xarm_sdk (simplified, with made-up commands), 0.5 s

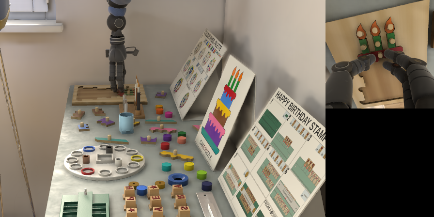R 581 270 40, 4 -3 -100, -35 -93 2, 17, tips 0 -21 177, 15 19 178, -15 18 178. Camera 292 -1867 648, 21 93 -31, 98 -21 2
arm.set_servo_cartesian([581.4, 269.9, 40.1, 179.1, -2.6, -20.7])
arm.set_gripper_position(96)
arm.move_thumb(0.0, -21.2, 176.7)
arm.move_index(15.2, 18.9, 177.9)
arm.move_middle(-15.2, 18.2, 177.9)

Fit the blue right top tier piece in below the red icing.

arm.set_servo_cartesian([568.4, 242.3, 70.3, 179.4, -2.5, -28.4])
arm.move_thumb(0.0, -20.6, 176.9)
arm.move_index(15.2, 19.9, 177.8)
arm.move_middle(-15.2, 18.6, 178.1)
